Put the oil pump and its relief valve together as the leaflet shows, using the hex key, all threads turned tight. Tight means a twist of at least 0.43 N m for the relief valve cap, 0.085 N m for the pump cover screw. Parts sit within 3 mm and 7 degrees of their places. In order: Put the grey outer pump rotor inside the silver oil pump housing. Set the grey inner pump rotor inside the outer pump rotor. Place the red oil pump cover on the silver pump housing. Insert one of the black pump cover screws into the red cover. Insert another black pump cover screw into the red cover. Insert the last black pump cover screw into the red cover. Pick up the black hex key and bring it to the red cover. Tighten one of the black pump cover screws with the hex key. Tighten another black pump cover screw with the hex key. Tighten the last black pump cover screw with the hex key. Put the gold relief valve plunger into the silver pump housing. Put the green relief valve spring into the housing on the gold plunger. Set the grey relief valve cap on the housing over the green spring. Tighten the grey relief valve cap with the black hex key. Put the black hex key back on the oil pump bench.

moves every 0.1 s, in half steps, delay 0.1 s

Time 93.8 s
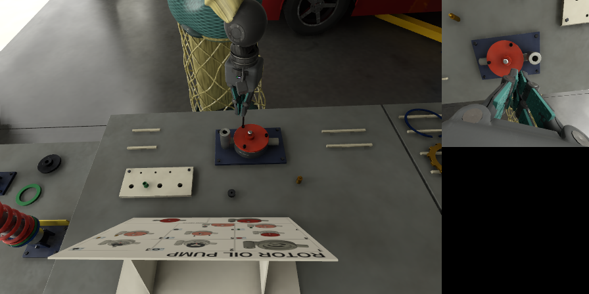C554 R506620369500600501405500531004e434478415

R509500502500390500500e444552467
R510500503500390500500e449550471
R511500506500390500500e455550473
R508500509501388498500e458548476
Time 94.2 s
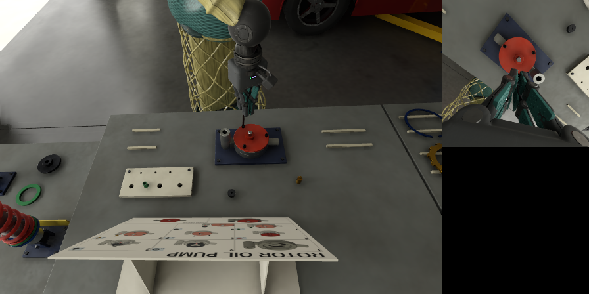C554 R508620369500600501415500448004e421490407

R505500509501390498500e462544480
R504500511498392499500e465542482
R504500511498394499500e467542484
R501500511500394500500e469540485
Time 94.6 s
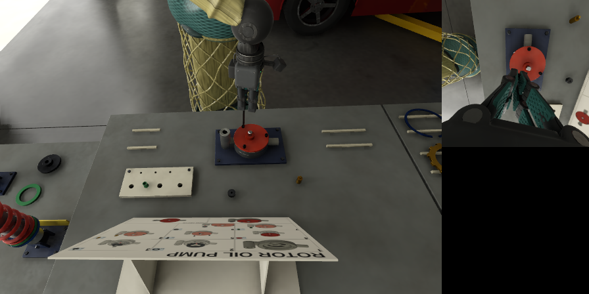C554 R509620371500600501472501404004e412499403

R498500509500394500500e470538489
R497500507501394498500e471536492
R495500509500394500500e472536490
R494500508500396500500e474532491
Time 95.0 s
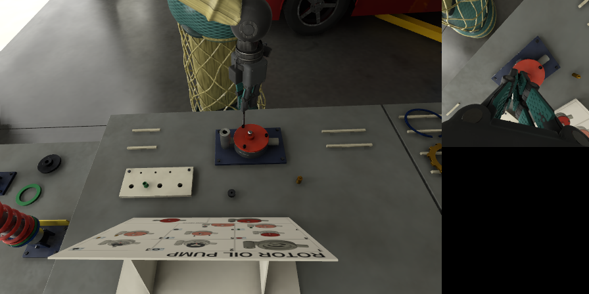C554 R509620373500600501560500420004e405508400

R492500507500398500500e477530494
R492500504500400500500e475530495
R492500501500400500500e477530497
R491500498500400500500
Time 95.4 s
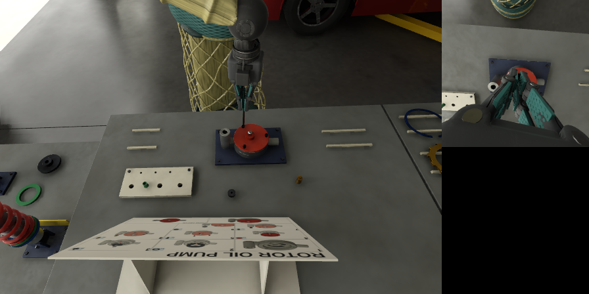C554 R507620374500600501599500486004e400515399

R491500498500398500500e480526496
R494498498500400500500e483526496
R494502495500406500500
R497502495500420500500e491520495
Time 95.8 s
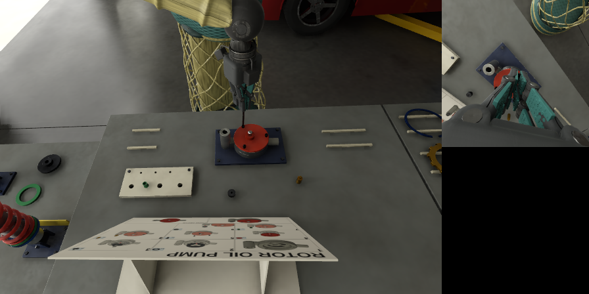C554 R505620374500600501580499559004e395521398

R500502497500452500500
R500504500500484500500
R502506501
R502506501500502500500
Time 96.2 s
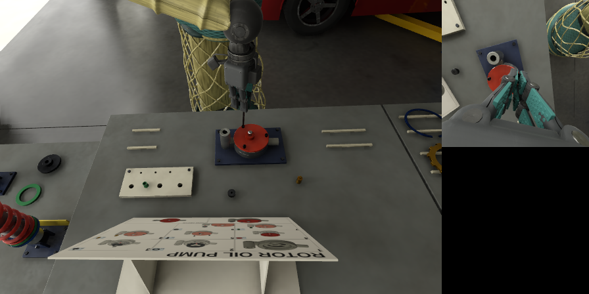C554 R505621373500600501552499586004e394523397

R502504501500510500500
R502504504500526500500
R503502505500558500500e506490502
R505502507500586500500
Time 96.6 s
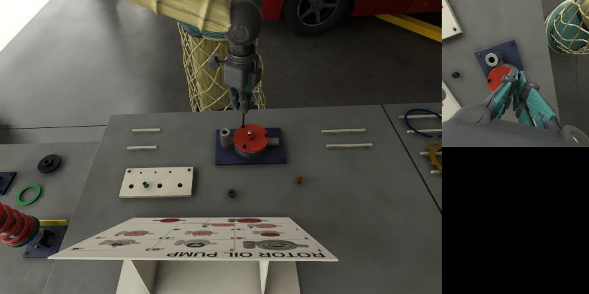C554 R505622373500600501560499580004e395523397

R508502506502596501500e517480501
R509502505502598501500e518480500
R510502503502598501500e520476501
R509502502500600500500e522476502
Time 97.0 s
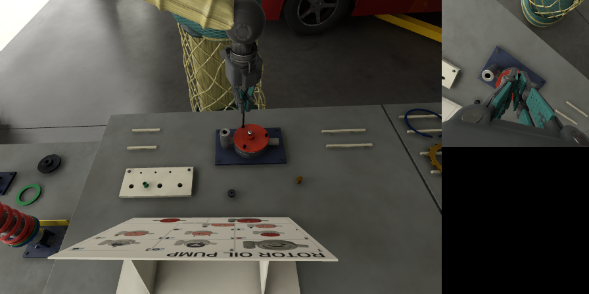C554 R506622374500600501595500532004e398518398

R510502500500602500500e523474503
R510502498501604498500e525472505
R509502495501604498500e525472505
R509502495500604500500e526472506
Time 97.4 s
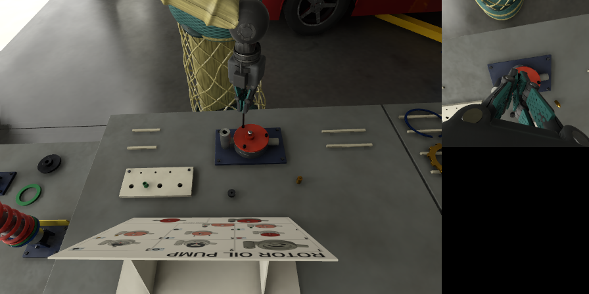C554 R508622374500600501585500447004e403512399

R508502493500604500500e525470507
R505502494500604500500e526468509
R502502491500606500500e528466510
R500502490500608500500e528464513
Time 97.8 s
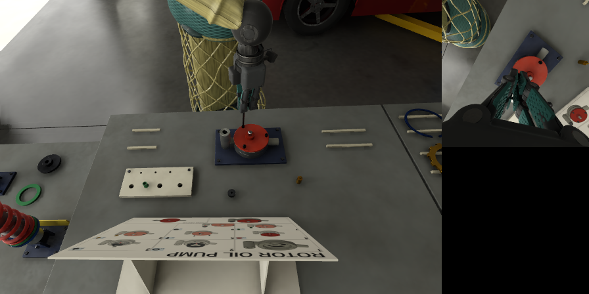C554 R509622372500600501521501402004e409505400

R500502490500610500500e531460515
R496502492499608502500e536458516
R495502493499610502500e538456520
R492502494499610502500e541454523
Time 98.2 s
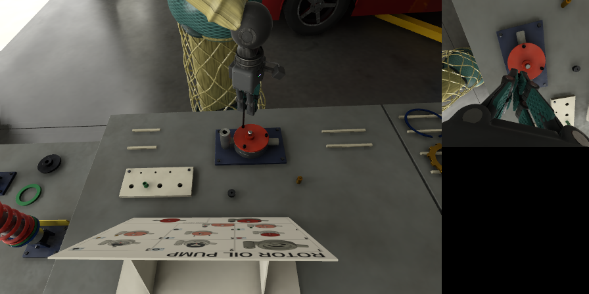C554 R509622370500600501442501418004e416497403

R491502495500608500500e545452524
R491502498500610500500e548450526
R492502501500610503500e556452530
R490502502500608503500
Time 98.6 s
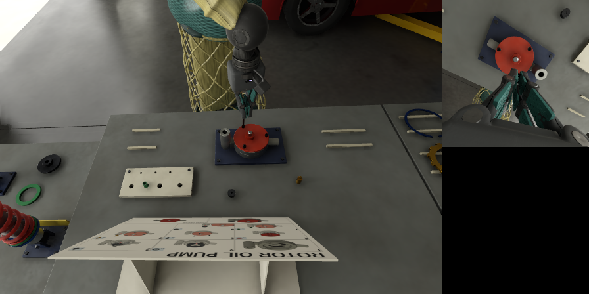C554 R507622369501600501401501490004e425486409

R492502504499610502500e568450534
R492502507499610502500
R494502508500600500500
R498502506502580501500e561470529
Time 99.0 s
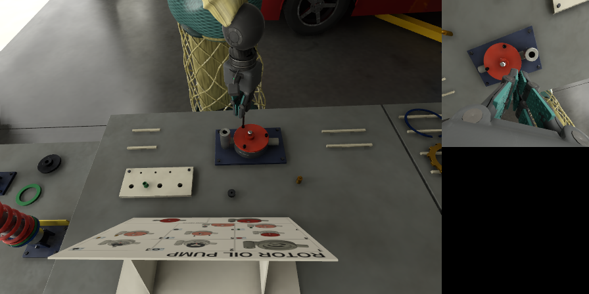C554 R505622370501600501426500567004e438476416

R499500504500552503500
R500500503499526502500
Re507500501
hold
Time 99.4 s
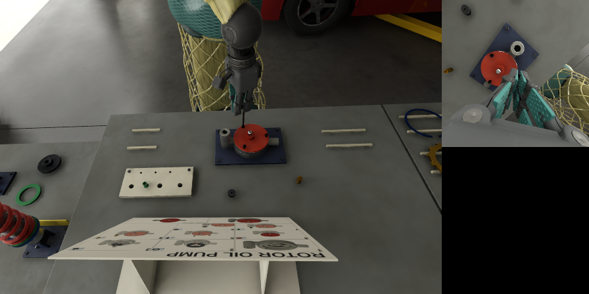C554 R505622370501600501462500592004e448471421

hold
R500498500500494500500
R503494500500484500500
R503490497500462500500
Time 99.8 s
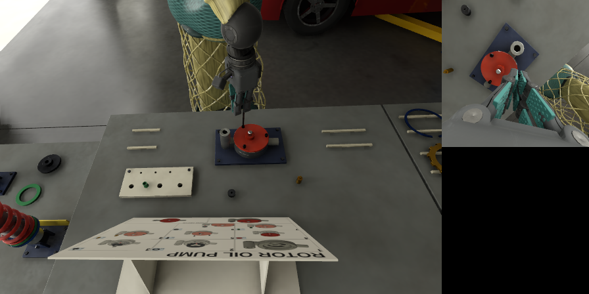C554 R505622370501600501460500592004e447471421

R504490495500438500500e450522480
R505496494500414500500e431536467
R505500494500396500500e428546462
R508500496501388498500e431550462
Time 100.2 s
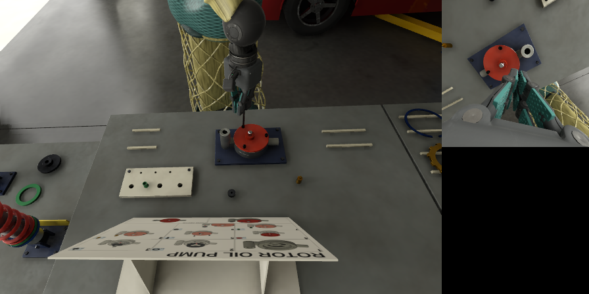C554 R505620370500600501424500565004e437475417

R511500499500388500500e437552464
R512500502500388500500e444554465
R510500503500388500500e450552470
R510500503500388500500e455550473
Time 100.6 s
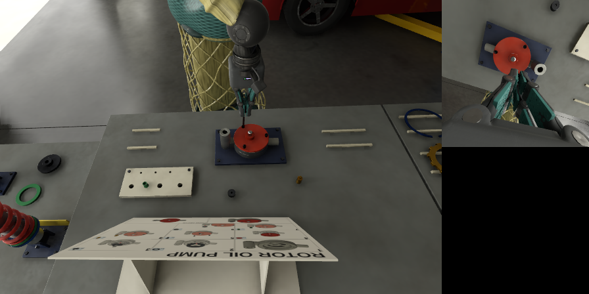C554 R508620369500600501401500484004e423487409

R508500506500390500500e458548476
R507500508501390498500e462544480
R507500511501392498500e467542481
R504500511500394500500e468542482
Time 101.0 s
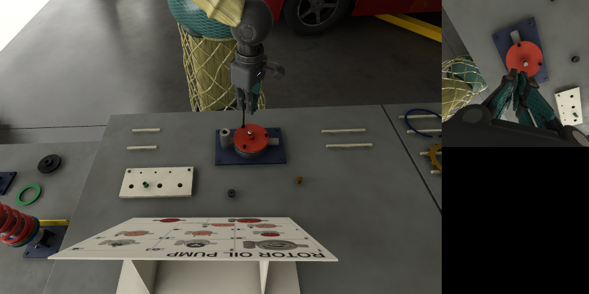C554 R509620370500600501448501415004e414497403

R502500510500392500500e470538486
R500500510501392498500e470538489
R498500512501394498500e472536490
R495500509498394499500e474534491
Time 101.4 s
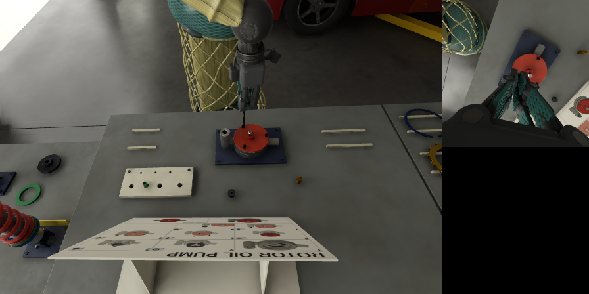C554 R510620372500600501527501404004e407506400

R495500506498398499500e474532494
R494500508500398500500e477532494
R492500507500398500500e477530494
R490500502500400500500e478528495
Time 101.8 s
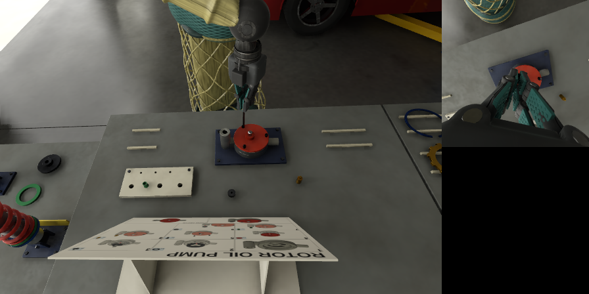C554 R508620374500600501588500453004e401513399

R492500501500398500500e477528497
R493500499500398500500
R493500497500398500500e483526496
R493500497500402500500e483526496
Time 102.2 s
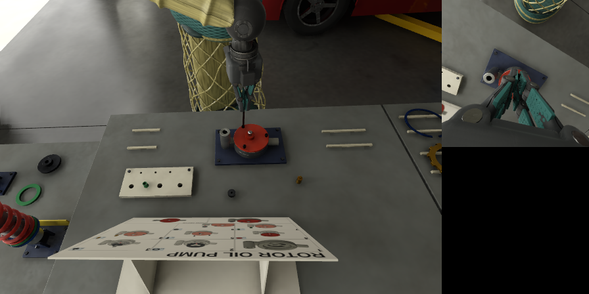C554 R506620374500600501596499528004e397519398

R495500496500412500500e487522497
R497502495500426500500
R500502497500452500500
R500504500500484500500
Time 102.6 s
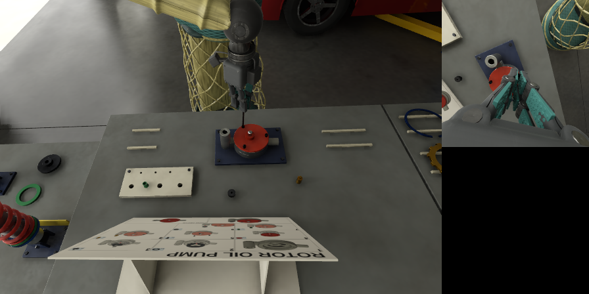C554 R505621373500600501558499582004e394524397

R502506501
R502506501500502500500
R502504501500514500500
R502504504500532500500
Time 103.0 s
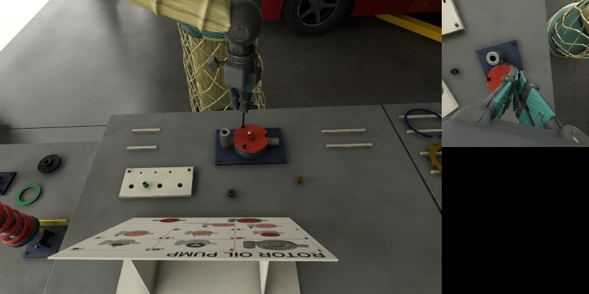C554 R505622373500600501552499586004e394524397

R503502505500558500500e504492501
R505502507500584500500
R508502506502596501500e516482500
R509502505502598501500e518482500
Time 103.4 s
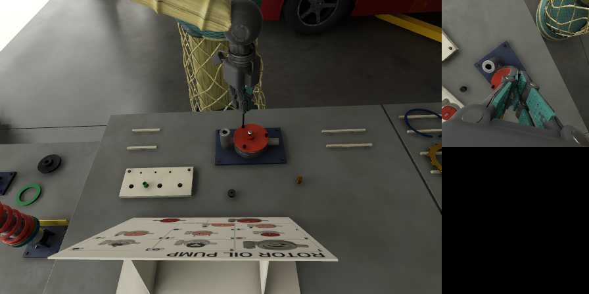C554 R505622374501600501583499556004e395522397

R510502503502600501500e520478501
R510502500500600500500e522476502
R510502500500600500500e522476502
R510502498500602500500e523474503
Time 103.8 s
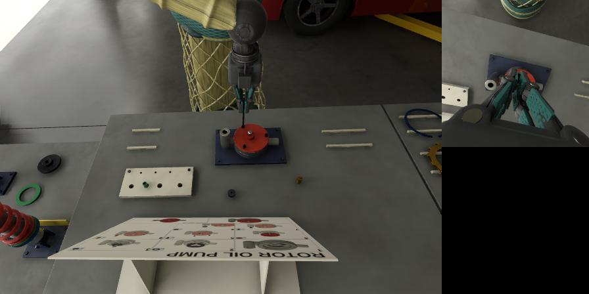C554 R507622374500600500599500484004e400517398

R509502495501604498500e522472505
R508502493501604498500e525472505
R507502495500604500500e525468507
R505502494500604500500e525470507
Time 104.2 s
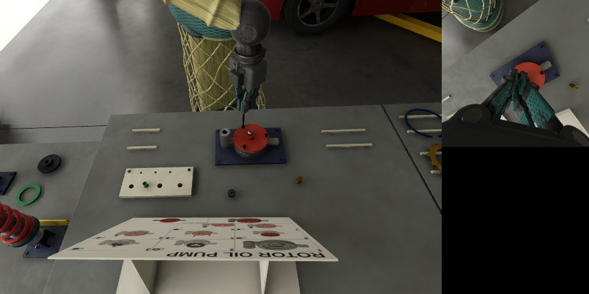C554 R509622373500600501558501418004e405510399

R505502491500604500500e526470509
R502502491500606500500e527466511
R499502492500608500500e528464513
R496502492499608502500e529460516
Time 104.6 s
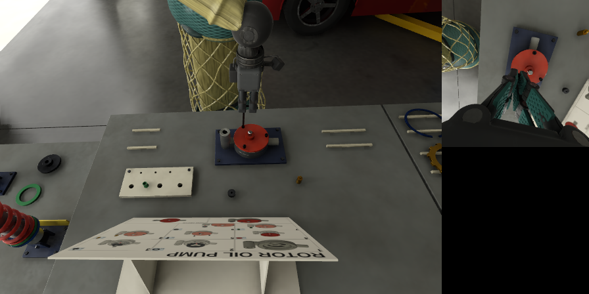C554 R510622371500600501491501400004e411503401

R495502491499610502500e533458516
R492502494499610502500e536456519
R491502495500610500500e539454524
R491502498500610500500e545452527
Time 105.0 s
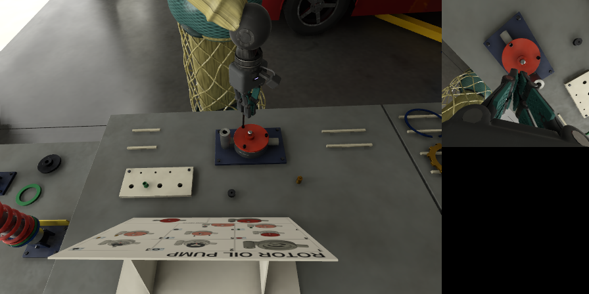C554 R508622369500600501414501449004e417494404

R492502501499608502500e550450528
R492502504500608503500
R492502504502604501500e560452531
R495502506500588500500e553462527
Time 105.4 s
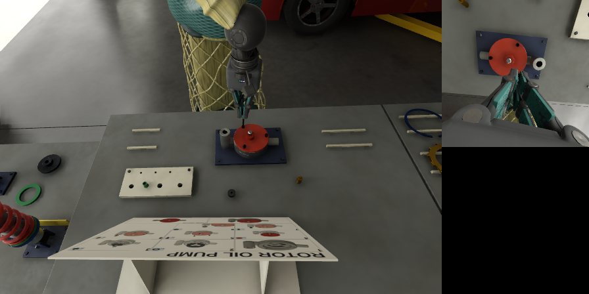C554 R506622369501600501405500530004e428483411

R496502505499572502500e545470524
R497502503500552500500
R500502503500534500500
R502502501500518500500
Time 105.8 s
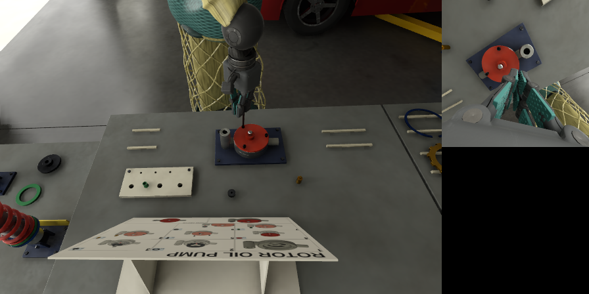C554 R505622370501600501435500576004e437477416

hold
hold
R501500498500492500500
R503500500500484500500
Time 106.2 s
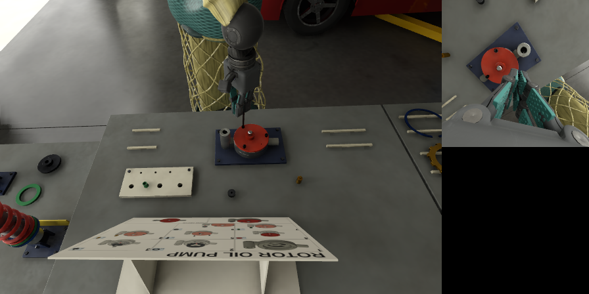C554 R505622370500600501441500581004e439475417

R504496498500480500500
R504490498500476500500
R504482498500458500500e461514491
R505478497500438497500e445522486
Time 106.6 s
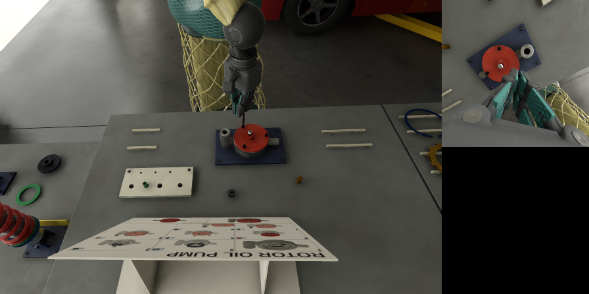C554 R505621370500600501430499571004e437477416

R505480494501420498500e440532479
R508482491500406500500e440542472
R508490484500402500500e446550469
R509496476500402500500e455554466
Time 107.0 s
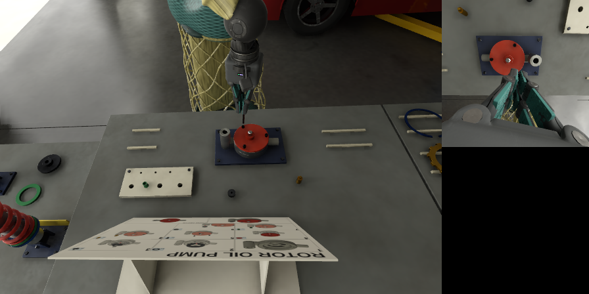C554 R507617368500600501402500520004e424483412

R509500476500400500500e462556467
R508500478498400499500e467552471
R509500479498400499500e470550473
R508500481500400500500e476548475
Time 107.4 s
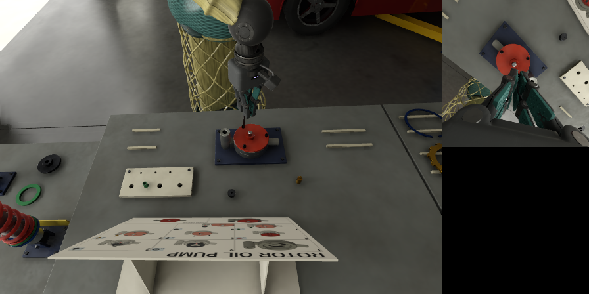C554 R508616363500600501416501446004e415495405

R505500481500402500500e478544480
R504500483500400500500e480542481
R501500483500400500500e481540482
R501500483498402499500e481538485
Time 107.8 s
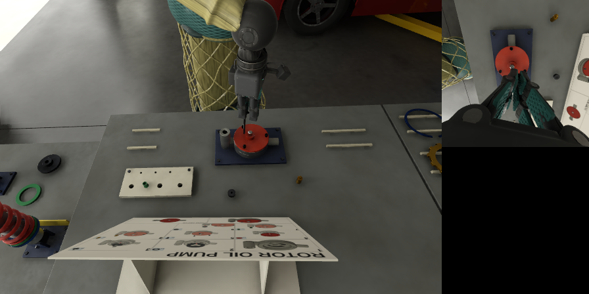C554 R509616359500600501477501403004e410505400

R501500483500402497500e480538486
R497502485500400500500e482536488
R494504488500402500500e483534489
R495506493500402500500e484532492
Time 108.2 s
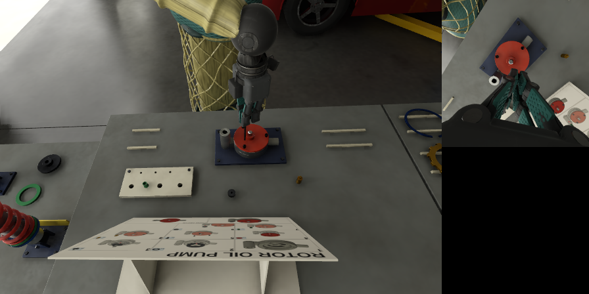C554 R509616355500600501542501409004e406514397

R494508498500400500500e484532492
R493510502498404499500e482530493
R495510503500422500500e485522496
R496508502500444500500e490518497
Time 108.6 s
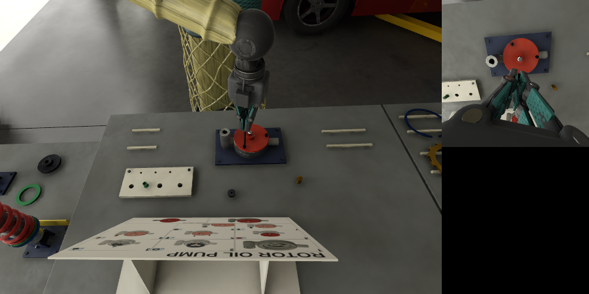C554 R507618354500600501596500472004e402520395

R499504502500470500500
R500500503500490500500
R502498501
hold
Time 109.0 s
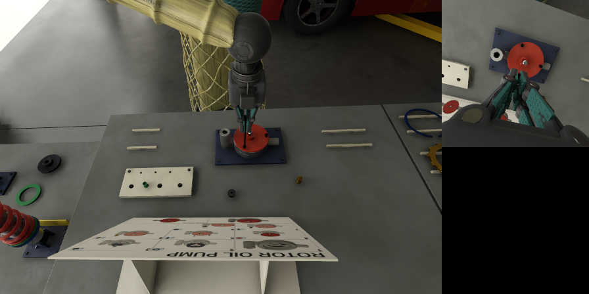C554 R507620354500600501600500498004e401523394

hold
hold
R502502501500502500500
R502504501500504500500
R502506501500504500500
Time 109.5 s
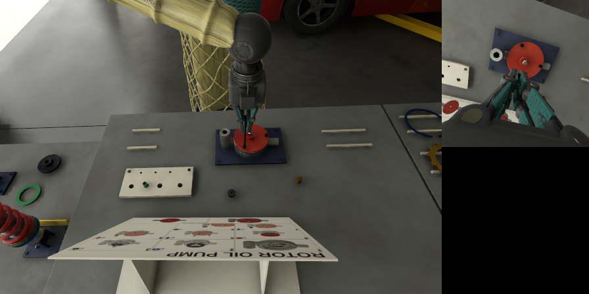C554 R507620354500600501600500498004e401523394

R502506501
R502504501500504500500
R502504501500516500500
R504504501500532500500
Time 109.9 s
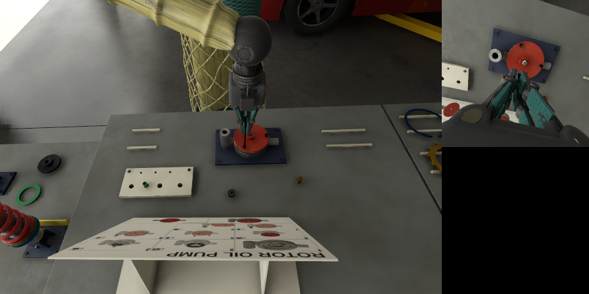C554 R507621354500600501600500493004e401523394

R506502499500562500500e510488500
R508502499500590500500
R508502496500604500500e522478502
R509502495500604500500e522478502
